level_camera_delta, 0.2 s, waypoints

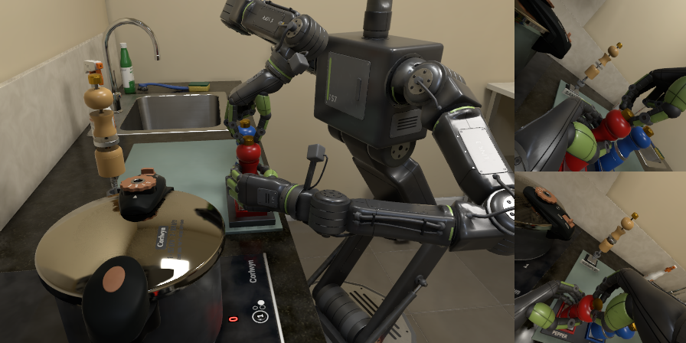R -21 289 752, -3 100 2, -100 -3 1, 17, tips 14 29 125, 24 60 125, 6 60 126, -10 43 56, -22 42 50. L -19 359 744, -20 8 98, 98 1 20, 26, tips 16 -25 124, 20 -66 125, 5 -66 125, -13 -71 122, -27 -64 109. Base. Camera 487, 0 44 90, 100 0 0

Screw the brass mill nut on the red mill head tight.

R500500501502422498515t500494499i500508500m500509500r500497503l501498505 L502501501501500499486t501470490i501520494m499510497r501505499l497502501 B500500500
